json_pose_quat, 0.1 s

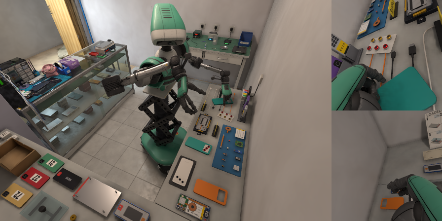R 382 -433 408, 84 2 -54, -9 -98 -17, 96, tips 15 -12 123, 21 106 124, 4 106 125, -13 107 122, -28 104 102. L 469 138 14, -2 2 -100, -48 87 2, 62, tips 15 5 124, 15 -99 125, 6 -43 74, -10 -40 66, -21 -39 59. Base. Camera 484 -1026 893, -31 67 -68, 91 40 -2
{"right": {"position": [0.382, -0.433, 0.408], "rotation": [0.054, -0.875, 0.080, -0.474], "gripper": 0.096, "thumb": [0.015, -0.012, 0.123], "index": [0.021, 0.106, 0.124], "middle": [0.004, 0.106, 0.125], "ring": [-0.013, 0.107, 0.122], "little": [-0.028, 0.104, 0.102]}, "left": {"position": [0.469, 0.138, 0.014], "rotation": [0.006, 0.250, -0.968, -0.011], "gripper": 0.062, "thumb": [0.015, 0.005, 0.124], "index": [0.015, -0.099, 0.125], "middle": [0.006, -0.043, 0.074], "ring": [-0.010, -0.040, 0.066], "little": [-0.021, -0.039, 0.059]}, "base": [0.000, 0.000, 0.000]}

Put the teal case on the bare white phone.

{"left": {"position": [0.469, 0.139, 0.010], "rotation": [0.007, 0.250, -0.968, -0.014], "index": [0.015, -0.099, 0.126], "middle": [0.006, -0.044, 0.074]}}
